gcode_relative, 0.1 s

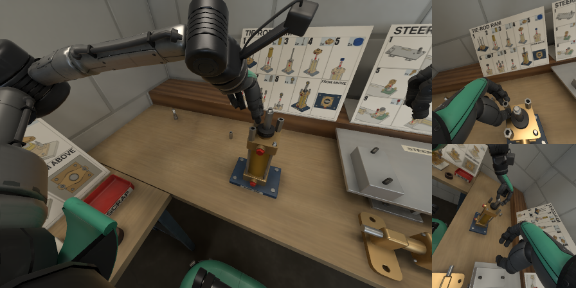R 441 -183 1121, 1 0 -100, 34 94 0, 26, tips 14 26 124, 24 67 125, 6 67 125, -10 40 66, -21 39 59. L 464 77 1049, 10 -35 -93, -97 -26 -1, 12, tips 15 -33 124, 24 -61 126, 6 -61 126, -9 -40 65, -22 -39 59. Base. Head 24 36. Camera 153 36 1256, 63 33 -71, 40 -91 -7

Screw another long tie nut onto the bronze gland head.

T2 G91 G1 X-1.1 Y0.3 Z-0.4 A0.0 B0.3 C1.3 S7.3
T2 M100 (thumb) 0.4 -2.0 0.0
T2 M100 (index) -0.4 -4.7 -0.8
T2 M100 (middle) 0.0 -2.6 -0.7
